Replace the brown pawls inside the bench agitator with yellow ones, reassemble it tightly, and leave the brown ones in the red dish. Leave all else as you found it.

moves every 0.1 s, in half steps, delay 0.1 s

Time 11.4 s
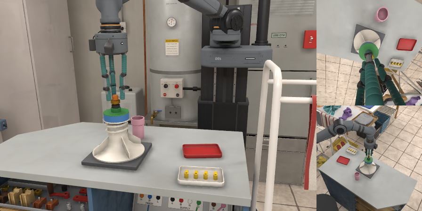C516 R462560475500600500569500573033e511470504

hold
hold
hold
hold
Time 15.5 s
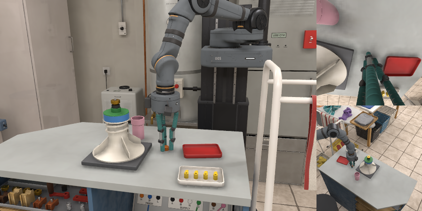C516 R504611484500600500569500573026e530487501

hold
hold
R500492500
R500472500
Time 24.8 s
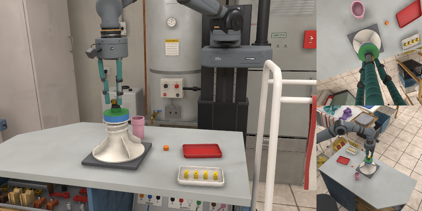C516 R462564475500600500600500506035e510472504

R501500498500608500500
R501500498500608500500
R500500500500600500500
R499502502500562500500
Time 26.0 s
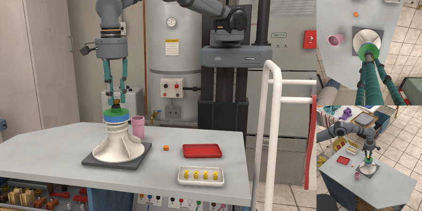C516 R462563475500600500565500424035e512475504

R500500500500392500500
R500500500500390500500e499494502
R500500500500390500500
R499500502502392501500
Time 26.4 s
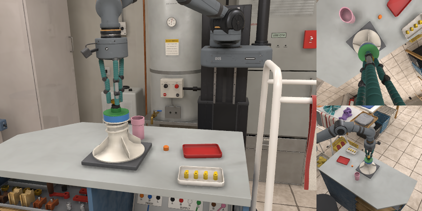C516 R463563474500600500600500496028e511472504

R497500500500392500493
R497500500500390500500
R497500500500390500500
R498500499500390500500
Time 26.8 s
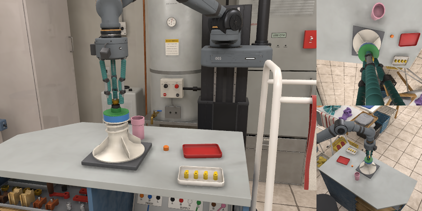C516 R463563475500600500563500578027e509469504

R498500499500390500500
R498500499500392500500
R498500499502390501500
R498500499502392501500
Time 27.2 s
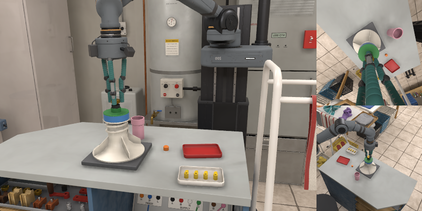C516 R463563475500600500494500600027e508467505

R498500499500390500500
R498500499500390500500
R498500499500390500500
R498500499500394500500
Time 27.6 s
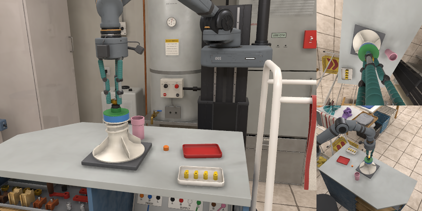C516 R463563475500600500422500563027e506465506

R500500497500394500500
R500500497500392500500
R500500497500390500500
R500500497500390500500
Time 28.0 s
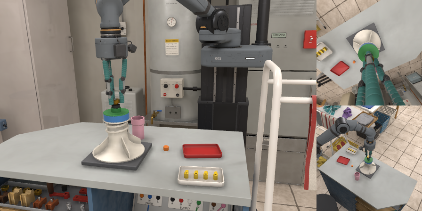C516 R462563475500600500401500486027e505463507

R500500497500390500500
R500500497500392500500
R498500499500398500500
R500500500500436500500
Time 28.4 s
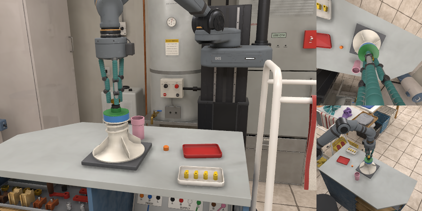C516 R462563475500600500443500418027e503462508

hold
hold
hold
R500500500500504500510
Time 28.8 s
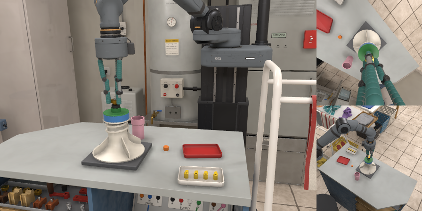C516 R462563475500600500469500405027e502462509

R500500500500516500507
R500500500500552500500
R500500500500590500500
R500500500500606500500
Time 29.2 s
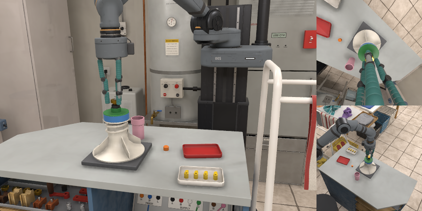C516 R462563475500600500444500417035e503462508

R500500500500608500500e513508490
R500500500500608500500
R503500500500608500500
R500500500500608500500
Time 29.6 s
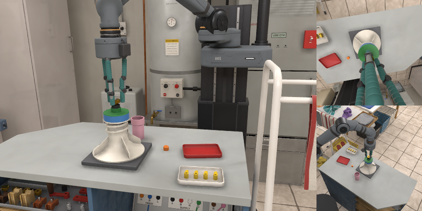C516 R462563475500600500403500476035e505464507

R499500502500610500500
R500500500500608500500
R501500498500610500500
R500500500500608500500
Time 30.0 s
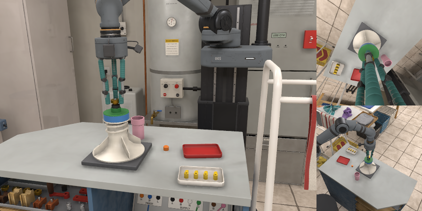C516 R463563475500600500423500564035e507465506

R500500500500608500500
R500500500500608500500
R500500500500608500500
R500500500500608500500
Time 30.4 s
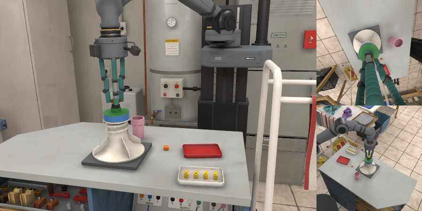C516 R462563475500600500495500600035e508467505

R500500500500608500500
R499500502500608500500
R500500500500608500500
R501500498502608501500
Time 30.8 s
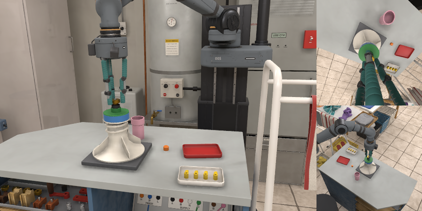C516 R462563475501600500563500578035e509469505

R500500500502608501500
R500500500500608500500e510518498
R500500500500608500500
R500500500500608500500
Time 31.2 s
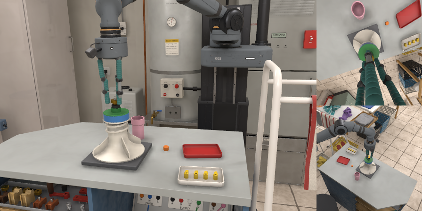C516 R462563475500600500600500506035e510472504

R500502500500608500500
R499500502500608500500
R500500500500600500500
R500500500502562501500
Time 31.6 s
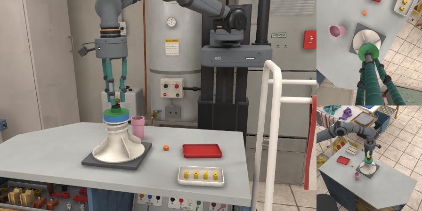C516 R462563475501600500572499430035e511475504

hold
R500500500500502500500
hold
R500500500500498500488
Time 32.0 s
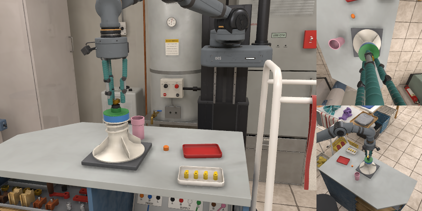C516 R462563475500600500550500413035e512476503

R501500498500496500500
R501500498500484500500
R499500502500448500500
R499500502500410500500
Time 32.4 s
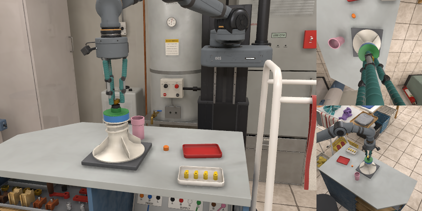C516 R463563474500600500559500419028e512475503

R499500502500394500494
R499500502500392500500
R497500500500392500500
R497500500500392500500
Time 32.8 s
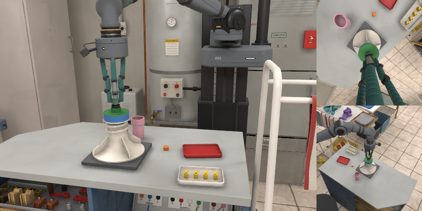C516 R463563475500600500597500475028e511473504

R498500499502392501500
R498500499502390501500
R498500499500390500500
R498500499500390500500
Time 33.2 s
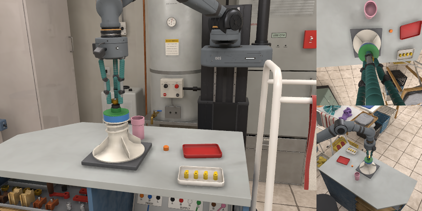C516 R463563475500600500584500555027e510470504

R498500499500392500500
R498500499500392500500
R498500499500390500500
R498500499500392500500
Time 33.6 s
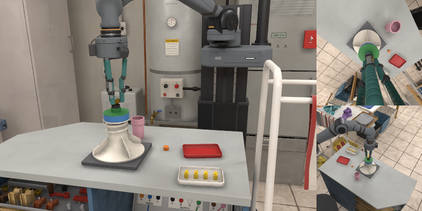C516 R463563475500600500515500599027e508467505

R498500499500392500500e496498502
R498500499500392500500
R500500497502392501500
R498500499500390500500
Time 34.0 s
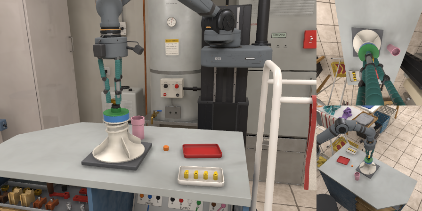C516 R462563475500600500438500578027e507466505

R498500499500392500500
R500500500500392500500
R500500500500392500500
R500500500500392500500
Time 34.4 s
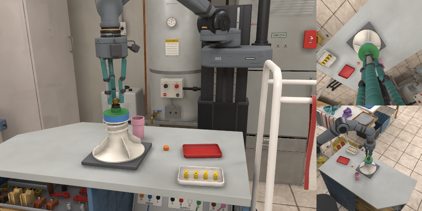C516 R462563475500600500400500506027e505464507

R500500500500390500500
R500500500502392501500
R500500500500392500500
R500500500500400500500
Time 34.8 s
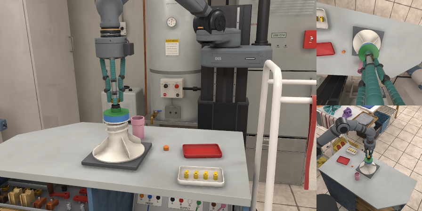C516 R463563475500600500428500430027e504463508

R498500499500436500500
hold
hold
hold
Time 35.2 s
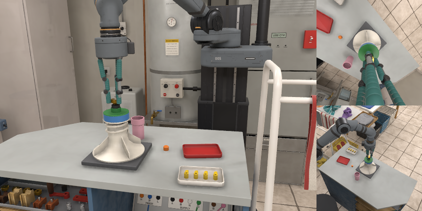C516 R463563475500600500469500405027e502462508

R498500499500504500510
R498500499500516500507
R500500500500552500500
R502500501500590500500
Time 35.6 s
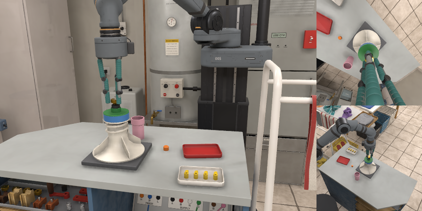C516 R462563474500600500464500407034e502462508

R502500501500606500500
R500500500500610500500
R500500500500608500500
R500500500500608500500
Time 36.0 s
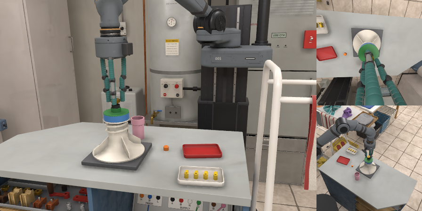C516 R462563475500600500410500457036e504463507

R500500500500610500500
R500500500500608500500
R500500500500608500500e512512492
R500500500500608500500
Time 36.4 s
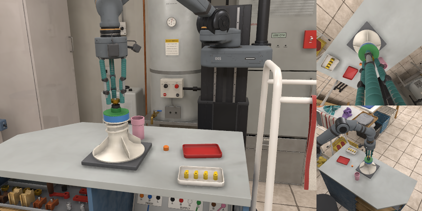C516 R462563475500600500407500537035e505464506

R503502500500608500500
R500500500502608501500
R499500502502608501500
R500500500500606500500
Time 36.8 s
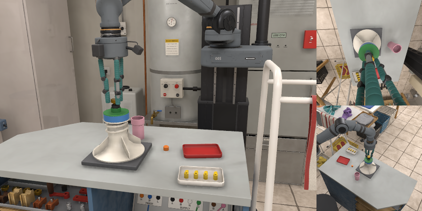C516 R462563475500600500465500594035e507466505

R500500500500608500500
R500500500499608502500
R500500500499608502500
R500500500500608500500
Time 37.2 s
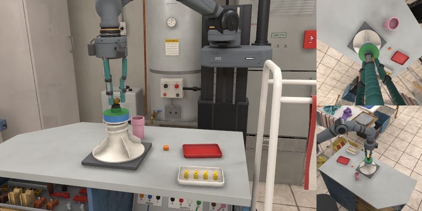C516 R462563475500600500554500584035e509469504

R500500500500608500500
R500500500500608500500
R500500500500608500500
R500500500500608500500
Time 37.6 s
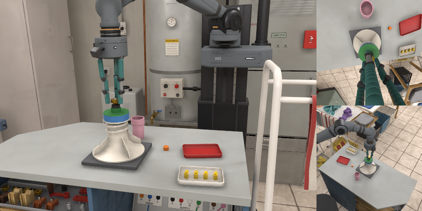C516 R462563475500600500596500527035e510471504

R500500500500608500500
R500500500500608500500e510522498
R501500498500606500500
R501500498502602501500
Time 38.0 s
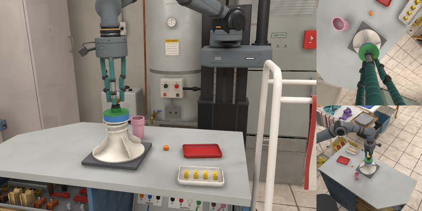C516 R462563475500600499585499447035e511474504

R500500500502562501500
R499502502500520500500
hold
R500500500
